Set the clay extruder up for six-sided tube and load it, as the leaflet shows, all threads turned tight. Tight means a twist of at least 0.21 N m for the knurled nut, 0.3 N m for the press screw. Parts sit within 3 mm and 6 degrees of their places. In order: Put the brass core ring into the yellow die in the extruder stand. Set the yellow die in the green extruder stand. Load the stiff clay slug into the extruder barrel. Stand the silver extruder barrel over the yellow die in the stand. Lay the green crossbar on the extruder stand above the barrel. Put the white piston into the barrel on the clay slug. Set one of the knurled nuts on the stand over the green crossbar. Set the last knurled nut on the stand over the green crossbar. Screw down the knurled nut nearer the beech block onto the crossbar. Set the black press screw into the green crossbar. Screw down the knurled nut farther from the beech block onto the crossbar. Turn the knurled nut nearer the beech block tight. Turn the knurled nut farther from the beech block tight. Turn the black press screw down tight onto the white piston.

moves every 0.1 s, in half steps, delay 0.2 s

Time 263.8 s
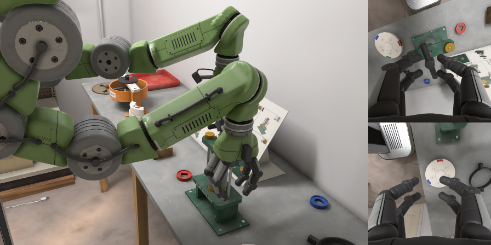C528 R532624411500600500593500537039t518473646i518527646m482527646r482473646e462586390 L530607469500600499485501599030t518523646i518477647m482478647r482524647e456567471

L496484582r500503500
Re502502501 L499498591e502478539
L499508591
L497512585
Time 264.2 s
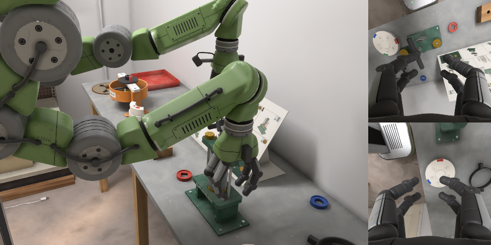C528 R532624411500600500593500537039t518473646i518527646m482527646r482473646e462586390 L530600480500600499485501599049t518533646i518468647m482467647r482532647e457561476

L496514573
L496510557
L497506536
L498502515
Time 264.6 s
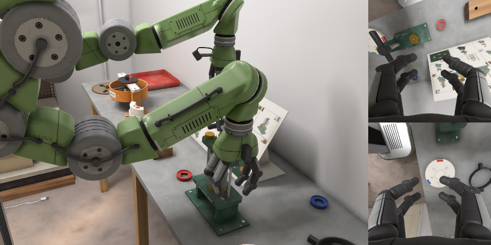C528 R532624411500600500593500537039t518473646i518527646m482527646r482473646e462586390 L530603499500600499485501599050t518533646i518467647m482467647r482533647e457559484

hold
hold
hold
hold
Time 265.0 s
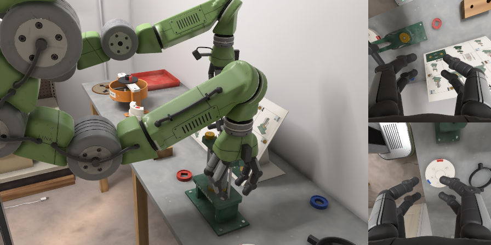C528 R532624411500600500593500537039t518473646i518527646m482527646r482473646e462586390 L530604504500600499485501599050t518533646i518467647m482467647r482533647e457560486

hold
hold
hold
hold
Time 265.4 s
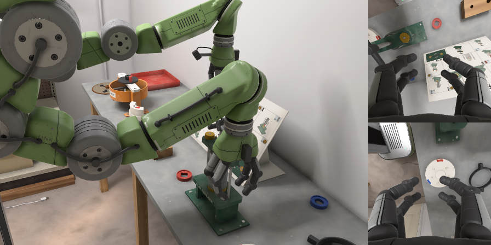C528 R532624411500600500593500537039t518473646i518527646m482527646r482473646e462586390 L530604503500600499485501599050t518533646i518467647m482467647r482533647e457560486

hold
hold
hold
hold
